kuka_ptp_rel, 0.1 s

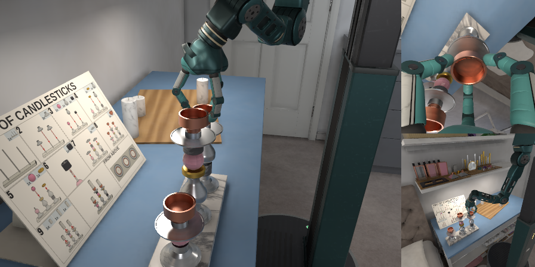R joints -70 12 103 -33 -91 -130, 274 350 990, 0 0 -100, -98 -20 0, 54, tips 0 -35 152, 31 18 152, -30 17 152. Torso joints 835. Base. Camera 112 1040 1285, 21 -87 -45, -97 -24 1

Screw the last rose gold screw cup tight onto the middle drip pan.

PTP_REL {A1 -0.33, A2 2.20, A3 -3.31, A4 -2.56, A5 -6.10, A6 9.13}
GRIP(38.0)
SET_thumb({thumb_x 0.0, thumb_y -3.4, thumb_z 1.0})
SET_index({index_x 4.8, index_y 1.9, index_z 1.2})
SET_middle({middle_x -5.2, middle_y 2.5, middle_z 1.9})
